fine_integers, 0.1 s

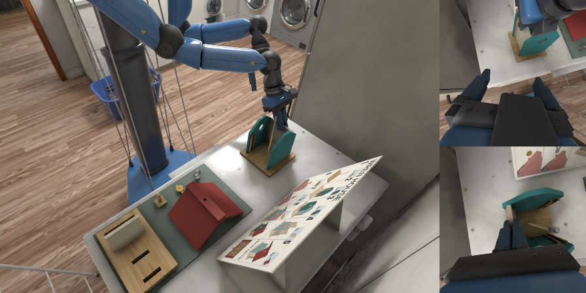R 589 180 978, 46 -4 -89, -7 -100 1, 8. L 432 281 1021, 57 -30 -76, -47 -88 0, 94. Base. Camera 903 -462 1605, -47 49 -74, 71 71 2
58879,17956,97759,30264,-1080,7404,819,43156,28073,102057,27212,-6735,9962,9400,0,0,0

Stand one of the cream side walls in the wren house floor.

58790,17946,96522,30322,-1107,7522,0,43157,28077,102052,27210,-6737,9963,9400,10,10,3
